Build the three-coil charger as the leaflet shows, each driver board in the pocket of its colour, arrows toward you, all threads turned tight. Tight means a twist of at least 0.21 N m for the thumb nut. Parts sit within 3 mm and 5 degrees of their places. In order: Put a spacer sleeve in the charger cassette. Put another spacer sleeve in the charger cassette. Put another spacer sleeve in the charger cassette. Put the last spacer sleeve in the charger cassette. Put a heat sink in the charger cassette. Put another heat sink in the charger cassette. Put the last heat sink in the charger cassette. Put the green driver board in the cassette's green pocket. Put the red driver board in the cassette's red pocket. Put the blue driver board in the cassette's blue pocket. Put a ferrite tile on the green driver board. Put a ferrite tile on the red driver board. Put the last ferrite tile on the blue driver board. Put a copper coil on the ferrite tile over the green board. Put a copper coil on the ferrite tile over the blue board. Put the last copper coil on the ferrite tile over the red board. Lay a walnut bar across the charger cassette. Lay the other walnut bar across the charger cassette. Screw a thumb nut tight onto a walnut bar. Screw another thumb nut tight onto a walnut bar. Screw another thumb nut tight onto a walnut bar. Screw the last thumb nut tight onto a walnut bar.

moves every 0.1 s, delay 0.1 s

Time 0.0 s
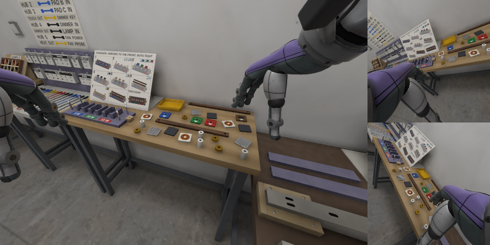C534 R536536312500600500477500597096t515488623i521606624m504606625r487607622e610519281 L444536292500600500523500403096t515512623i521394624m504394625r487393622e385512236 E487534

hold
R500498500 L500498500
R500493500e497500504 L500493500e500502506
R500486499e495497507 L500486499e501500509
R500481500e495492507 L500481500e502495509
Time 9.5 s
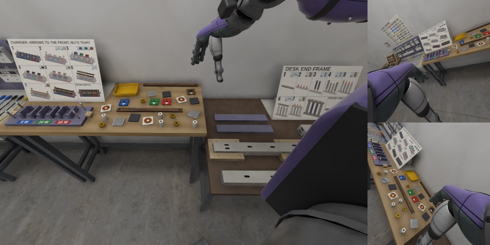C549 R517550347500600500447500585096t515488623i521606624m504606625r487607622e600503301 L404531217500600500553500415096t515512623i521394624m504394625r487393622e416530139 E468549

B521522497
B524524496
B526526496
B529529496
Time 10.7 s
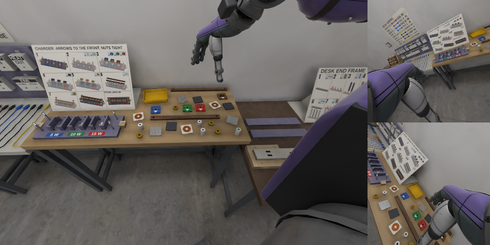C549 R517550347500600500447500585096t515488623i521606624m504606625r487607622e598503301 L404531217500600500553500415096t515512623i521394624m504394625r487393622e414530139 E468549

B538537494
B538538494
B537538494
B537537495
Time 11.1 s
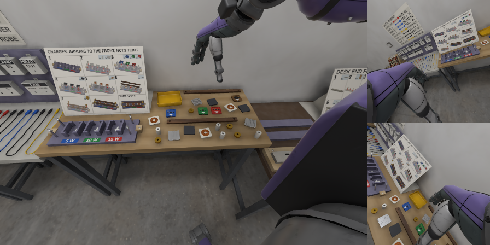C549 R517550347500600500447500585096t515488623i521606624m504606625r487607622e598503301 L404531217500600500553500415096t515512623i521394624m504394625r487393622e414530139 E468549

B535535495
B534534495
B531532495
B530531495
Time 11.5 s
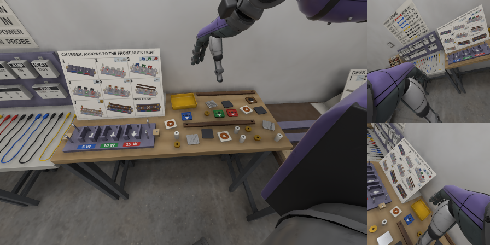C549 R517550347500600500447500585096t515488623i521606624m504606625r487607622e599503300 L404532217500600500553500415096t515512623i521394624m504394625r487393622e415530139 E468549

B529529495
B526526496
B523523497
B520520497
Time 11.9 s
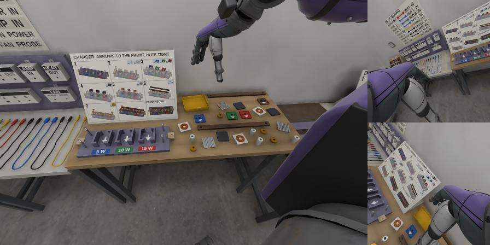C549 R517550347500600500447500585096t515488623i521606624m504606625r487607622e600503300 L404532217500600500553500415096t515512623i521394624m504394625r487393622e416530138 E468549

B518518497
B515515498
B512512498
B509509498
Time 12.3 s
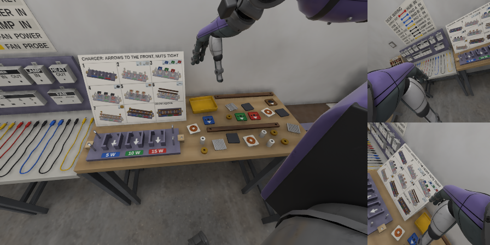C549 R517550347500600500447500585096t515488623i521606624m504606625r487607622e601503300 L404532217500600500553500415096t515512623i521394624m504394625r487393622e417530138 E468549

B506506499
hold
hold
hold
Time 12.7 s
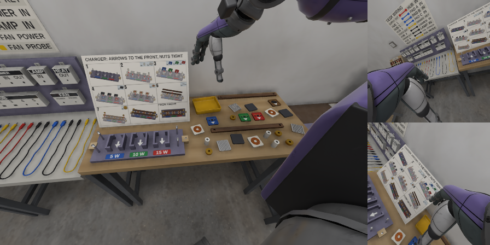C549 R517550347500600500447500585096t515488623i521606624m504606625r487607622e602503300 L404532217500600500553500415096t515512623i521394624m504394625r487393622e418530138 E468549

hold
hold
hold
hold
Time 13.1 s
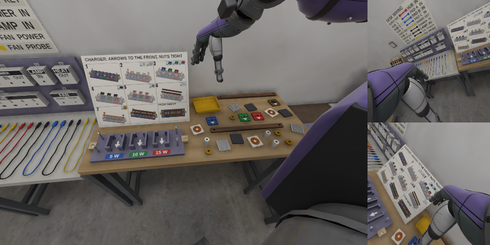C549 R517550347500600500447500585096t515488623i521606624m504606625r487607622e601503300 L404532217500600500553500415096t515512623i521394624m504394625r487393622e418530138 E468549

hold
Rm500499500
Ri498500500m500488501r500494501
Ri496500500m500457488r500467498
Ri495500500m501443464r502439474
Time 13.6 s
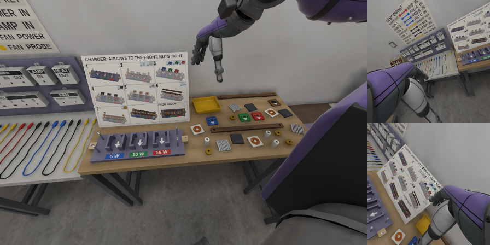C549 R517550347500600500447500585093t515488623i519606624m504587624r487594623e601503300 L404532217500600500553500415096t515512623i521394624m504394625r487393622e417530138 E468549

Rm502458455r502446453
Ri498500500m502482467r505473451
Rm501496486r501493474
Rm500498493
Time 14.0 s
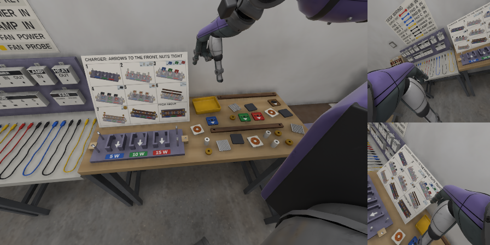C549 R517550347500600500447500585072t515488623i515605624m506544579r490540571e601503300 L404532217500600500553500415096t515512623i521394624m504394625r487393622e417530138 E468549

Rm500499495r500500495
R505503499t500505501i500495501r500501496
R517508498t500510502i500490502
R525512497t500512501i500488501
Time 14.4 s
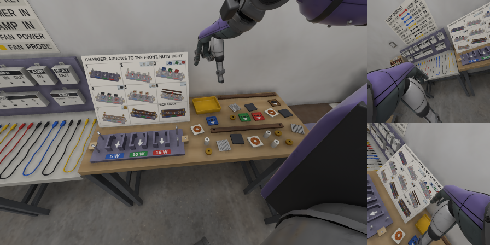C549 R521552347500600500447500585064t515493624i515600625m506543574r490540566e605509300 L404532217500600500553500415096t515512623i521394624m504394625r487393622e418530138 E468549

R526514496500500500500t500513500i500487500
R525514496t500510500i500489500e498590503
R527516496t500511500i500488500e494580494
R532518496500501499500t500512500i500488500e493563485
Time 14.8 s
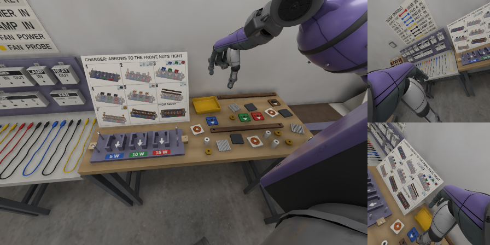C549 R532558345499600500447499585041t515508625i515584626m506543574r490540566e606547299 L404532217500600500553500415096t515512623i521394624m504394625r487393622e418530138 E468549

R533517495t500511500i500488500e495551480
R532517495500501499500t500509500i500490500
R533517496t500509500i500495500
R532516496t500501499i500496499
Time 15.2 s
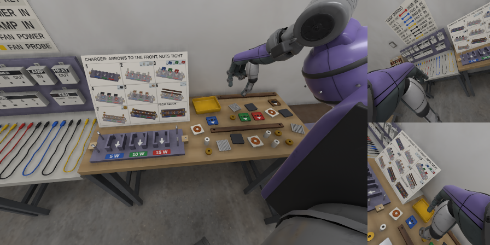C549 R546565343499600501448499585022t515520625i516571626m506543574r490540566e604566289 L404531217500600500553500415096t515512623i521394624m504394625r487393622e417530138 E468549

R532517495499501499500t501514497i502482496m500500498r500500498e504517471
R532517495t500503500i500499500m500501500r500499500e506511471
R532517496t500510498i500493498m500500499r500500499e502513473
R531516496t499496501i498508502m500500501r500500501
